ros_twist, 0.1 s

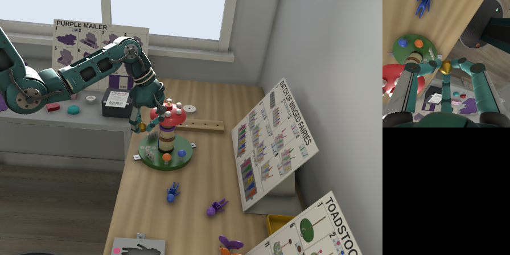R 461 117 194, -11 4 -99, -96 26 12, 21, tips 0 -19 152, 16 9 152, -16 9 151. Base. Camera 328 -697 785, 27 77 -58, 96 -27 10

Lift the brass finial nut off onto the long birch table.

twist: {linear: {x: -0.045, y: -0.039, z: -0.069}, angular: {x: -0.01, y: -0.02, z: -0.15}}
gripper: {position: 0.007}
thumb: {thumb_x: 0.000, thumb_y: 0.000, thumb_z: 0.000}
index: {index_x: 0.000, index_y: 0.000, index_z: 0.000}
middle: {middle_x: 0.000, middle_y: 0.000, middle_z: 0.000}
cmd_vel: {linear: {x: 0.000, y: 0.000}, angular: {z: 0.00}}
